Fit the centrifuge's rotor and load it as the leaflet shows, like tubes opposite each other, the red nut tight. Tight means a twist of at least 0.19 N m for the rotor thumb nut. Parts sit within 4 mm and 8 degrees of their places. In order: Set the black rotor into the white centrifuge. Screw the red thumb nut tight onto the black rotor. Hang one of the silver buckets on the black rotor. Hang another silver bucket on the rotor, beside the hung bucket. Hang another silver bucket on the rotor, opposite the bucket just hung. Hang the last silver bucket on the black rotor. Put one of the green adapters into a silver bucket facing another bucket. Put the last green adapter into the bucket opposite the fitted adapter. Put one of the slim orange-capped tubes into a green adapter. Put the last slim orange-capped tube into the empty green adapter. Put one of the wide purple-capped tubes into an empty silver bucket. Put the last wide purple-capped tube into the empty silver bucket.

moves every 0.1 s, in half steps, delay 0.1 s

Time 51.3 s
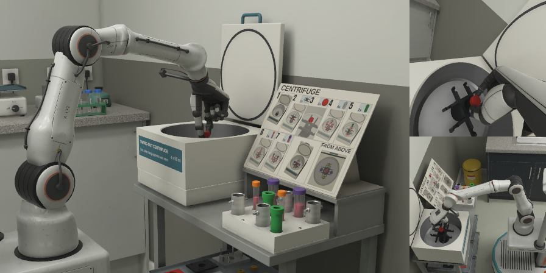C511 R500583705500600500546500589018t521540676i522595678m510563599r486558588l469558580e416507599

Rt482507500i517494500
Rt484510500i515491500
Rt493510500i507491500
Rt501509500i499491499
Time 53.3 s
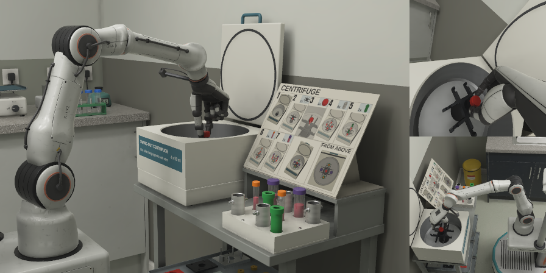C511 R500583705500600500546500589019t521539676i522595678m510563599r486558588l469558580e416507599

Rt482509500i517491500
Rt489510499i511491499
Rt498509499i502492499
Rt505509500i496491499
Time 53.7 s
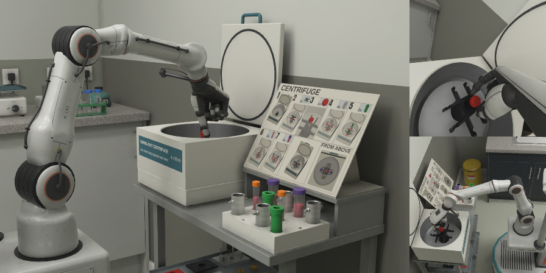C511 R500583705500600500546500589006t500547676i542587678m510563599r486558588l469558580e416507599

Rt508509500i495491499
Rt508505500i496494499
Rt508504499i495495498
Rt510504499i494496497
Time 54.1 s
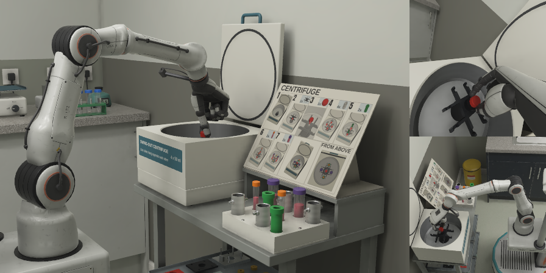C511 R500583705500600500546500589001t502551676i540583679m510563599r486558588l469558580e416507599

Rt511504499i493496497
Rt512504499i492496498
Rt513505498i492495498
Rt513506498i492494498
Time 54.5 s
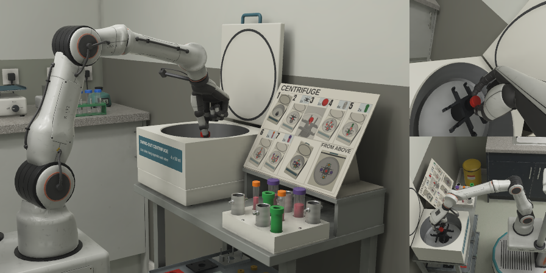C511 R500583705500600500546500589009t509546676i531589679m510563599r486558588l469558580e416508599

Rt512507498i493492498
Rt510509498
Rt504499499i497500499
Rt502496499i499503499
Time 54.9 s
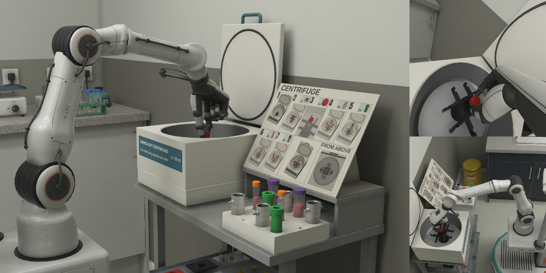C511 R500583705500600500546500589014t520543677i522593679m510563599r486558588l469558580e416507599

Rt500496499i501503499
Rt494498500i506501500
R498498498t486503500i513497500
Rt482508500i517492500
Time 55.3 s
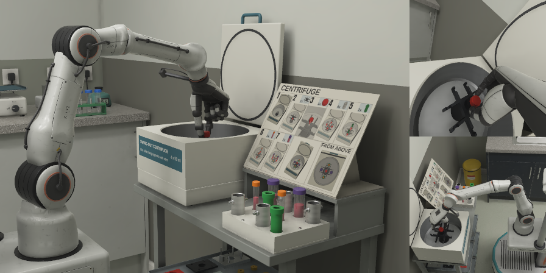C511 R500583705500600500546500589019t519539676i524596678m510563599r486558588l469558580e416507599

Rt485510500i514491500
Rt494509500i505491500
Rt503509500i498491499
Rt508509499i495491498
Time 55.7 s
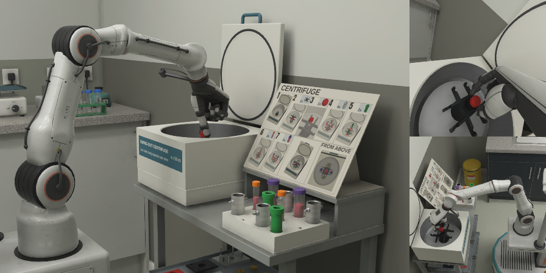C511 R500583705500600500546500589003t500550676i541585678m510563599r486558588l469558580e416507599

Rt508506500i495493498
Rt508505500i495494498
R500498498t509505499i495495498
Rt511504499i494496498
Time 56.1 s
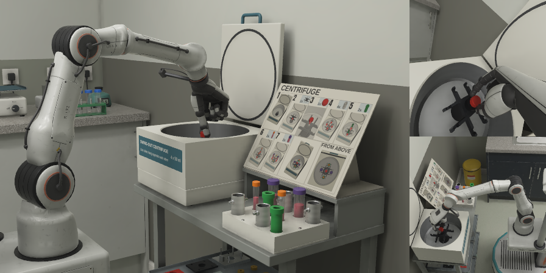C511 R500583705500600500546500589003t503550676i538585679m510563599r486558588l469558580e416507599

Rt512504498i492496497
Rt513505498i491495497
Rt513507498i492494498
Rt512508498i493493498
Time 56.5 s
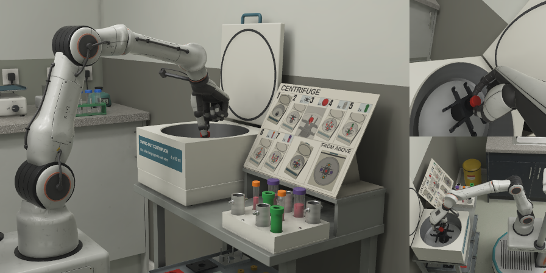C511 R500583705500600500546500589010t511545676i531590678m510563599r486558588l469558580e417508599

Rt510509498i495492498
Rt504500499i496500499
Rt502497499i499502499
Rt501495500i500504500
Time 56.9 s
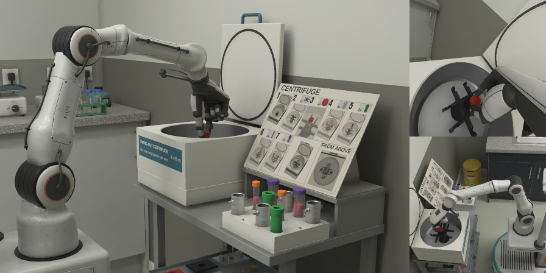C511 R500583705500600500546500589013t521543677i522592679m510563599r486558588l469558580e417508599

Rt497497500i504502500
Rt489500500i511499500
Rt482506500i516494500
Rt482510500i515491500
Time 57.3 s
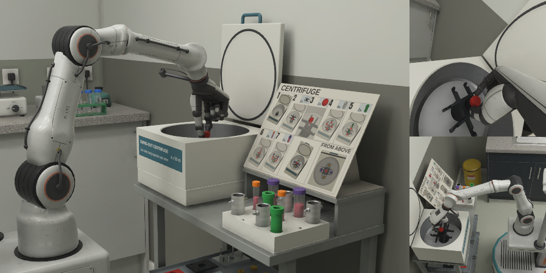C511 R500583705500600500546500589018t516539676i527595678m510563599r486558588l469558580e416508599

Rt490510500i508492500
Rt500509499i500492499
Rt507509499i496491498
Rt508508499i495491498
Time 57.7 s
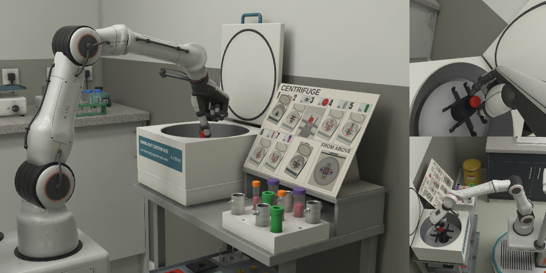C511 R500583705500600500546500589002t500550676i541584678m510563599r486558588l469558580e416508599

Rt508505500i496495499
Rt508504500i495496499
Rt510503499i495496498
Rt511503499i493497498
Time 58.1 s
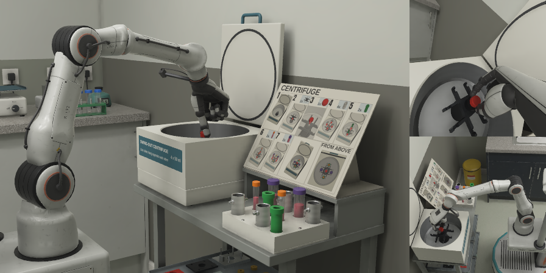C511 R500583705500600500546500589002t504550676i537584679m510563599r486558588l469558580e416508599

Rt512504498i492496497
Rt513505498i492496498
Rt513507498i493494498
Rt511508498i494493498
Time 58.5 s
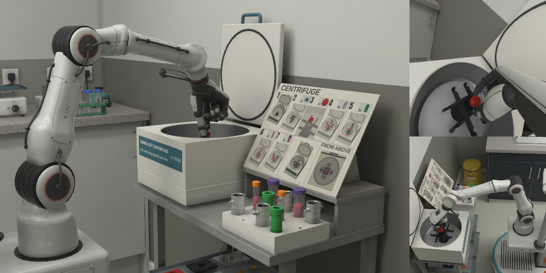C511 R500583705500600500546500589010t512545676i529590678m510563599r486558588l469558580e417508599

Rt509509498i496492498
Rt503498499i497502499
Rt502495499i499504499
Rt499496500i501504500
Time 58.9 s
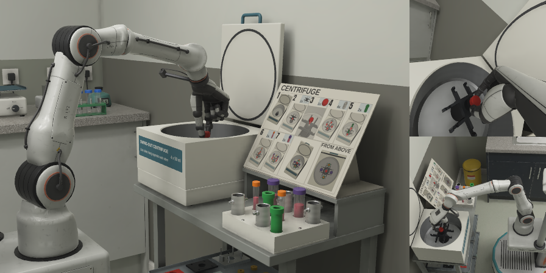C511 R500583705500600500546500589015t521542676i522593678m510563599r486558588l469558580e416507599

Rt492498500i507501500
Rt485504500i515496500
Rt482509500i517492500
Rt487510500i512491500
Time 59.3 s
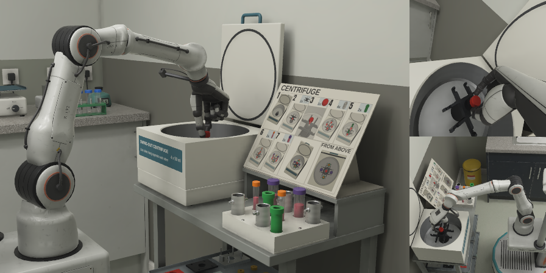C511 R500583705500600500546500589015t509541676i534593678m510563599r486558588l469558580e416508599

Rt496509500i504492500
Rt504509499i497491498
Rt507509499i494491498
Rt508506500i495494499
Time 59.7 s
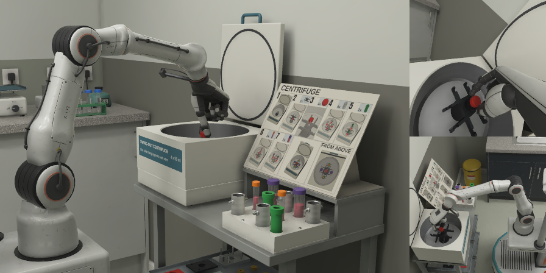C511 R500583705500600500546500589001t501551676i541583678m510563599r486558588l469558580e416508599

Rt508505500
Rt509504499i495495498
Rt511504499i494496498
Rt512504498i492496497
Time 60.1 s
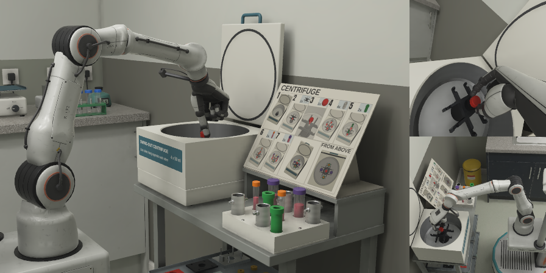C511 R500583705500600500546500589004t504549676i537585679m510563599r486558588l469558580e416508599

Rt514505498i492495497
Rt514506498i492494497
Rt513508498i493493498
Rt510509498i494491498
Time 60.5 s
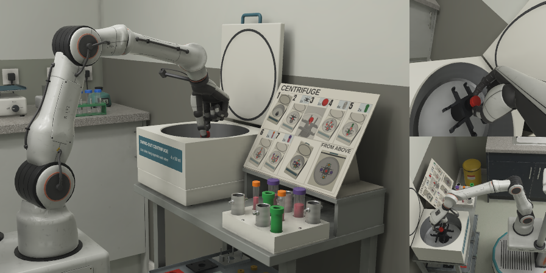C511 R500583705500600500546500589012t514544676i528591679m510563599r486558588l469558580e417508599

Rt504500499i496500499
Rt502497499i499502499
Rt500496499i500503499
Rt495498500i505501500
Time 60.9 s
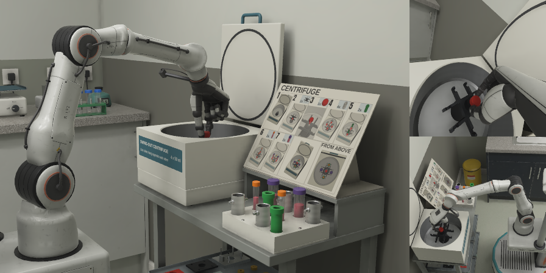C511 R500583705500600500546500589016t521541676i521594678m510563599r486558588l469558580e417508599

Rt487502500i512498500
Rt482507500i517493500
Rt484510500i515491500
Rt492509500i507492500
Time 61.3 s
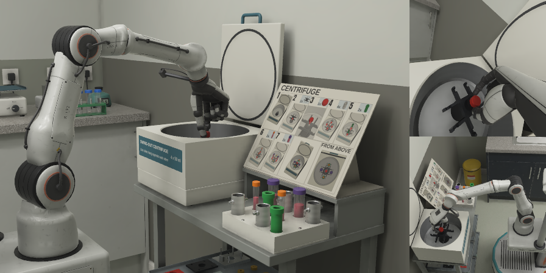C511 R500583705500600500546500589015t508542676i534593678m510563599r486558588l469558580e416508599

Rt501509499i499492499
Rt507510499i495491498
Rt509506500i495493499
hold
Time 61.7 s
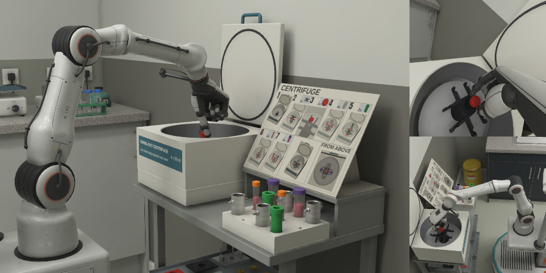C511 R500583705500600500546500589001t501551676i540583678m510563599r486558588l469558580e416508599

Rt509505499i495495498
Rt510504499i494496498
Rt512504498i493496497
Rt512505498i492496497
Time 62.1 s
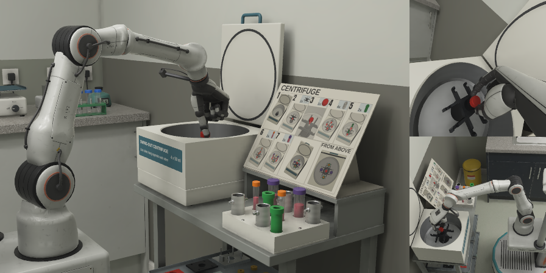C511 R500583705500600500546500589005t505548676i536586679m510563599r486558588l469558580e417508599

Rt513506498i492495497
Rt512507498i493493498
Rt510508498i494492498
Rt506499500i496500500
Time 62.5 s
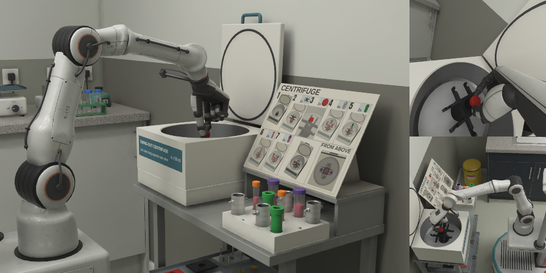C511 R500583705500600500546500589012t516544676i526591678m510563599r486558588l469558580e417508599

Rt503497500i498502500
Rt502496500i500504500
Rt498497500i502503500
Rt490499500i509500500
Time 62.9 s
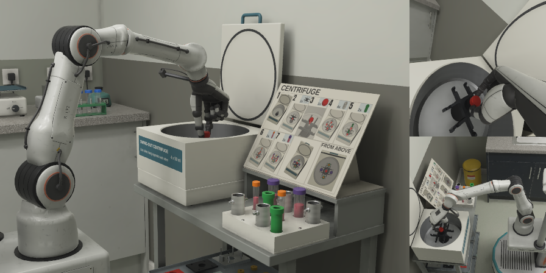C511 R500583705500600500546500589018t521540677i522595678m510563599r486558588l469558580e416507599

Rt483505500i515495500
Rt482509499i517491499
Rt489510499i510491499
Rt498509499i502492499
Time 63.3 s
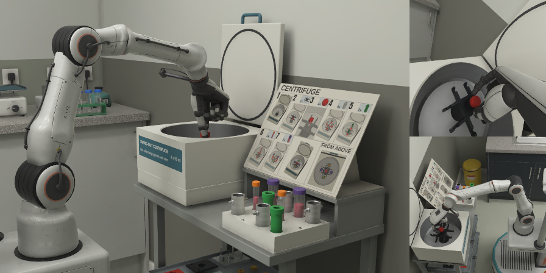C511 R500583705500600500546500589012t504544676i538590678m510563599r486558588l469558580e416508599

Rt505509500i496491499
Rt508509500i495491499
Rt508506500i496495499
Rt509505499i496496498
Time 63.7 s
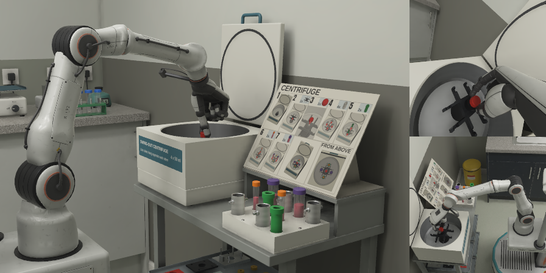C511 R500583705500600500546500589001t502551676i540583678m510563599r486558588l469558580e416508599

Rt510504499i495496498
Rt511504499i493497498
Rt512504499i492496498
Rt513505498i492496498
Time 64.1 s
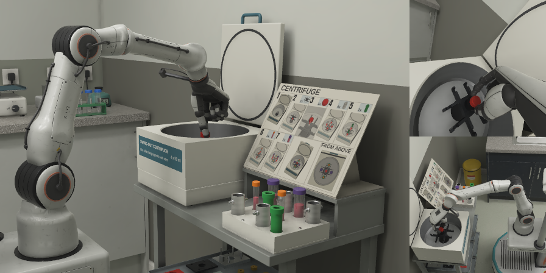C511 R500583705500600500546500589006t506548676i535586679m510563599r486558588l469558580e416508599

Rt513506498i492494498
Rt511508497i493493497
Rt509509497
R498498496t504499499i497501499
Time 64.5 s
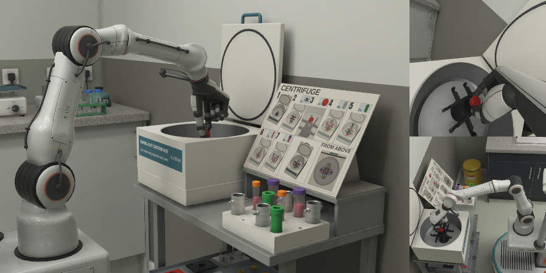C511 R500583705500600500546500589013t517543677i524591679m510563599r486558588l469558580e417508599

Rt502496500i499504500
Ri500503500
Rt494498500i506501500
Rt486502500i513497500
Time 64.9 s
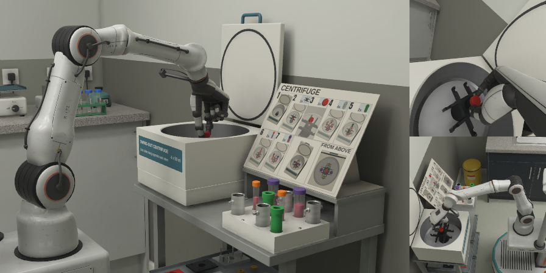C511 R500583705500600500546500589018t521540676i522595678m510563599r486558588l469558580e416507599

Rt481507500i517493500
Rt485509500i514491500
Rt495509500i506492500
Rt503510500i498491499
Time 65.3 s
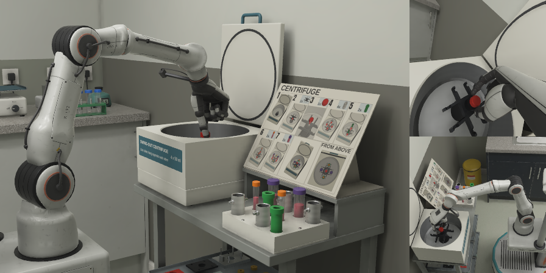C511 R500583705500600500546500589009t501545676i540589678m510563599r486558588l469558580e416508599

Rt507510499i494490498
Rt508506499i495493498
Rt508505499i496494498
Rt509504500i495495498
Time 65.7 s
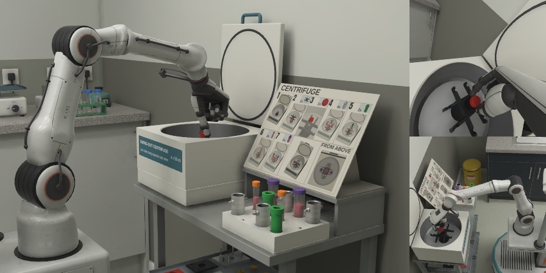C511 R500583705500600500546500589001t502551676i539584679m510563599r486558588l469558580e416508599

Rt511503499i494496497
Rt512503499i492496498
Rt514503498i492496497
Rt515504499i492495498
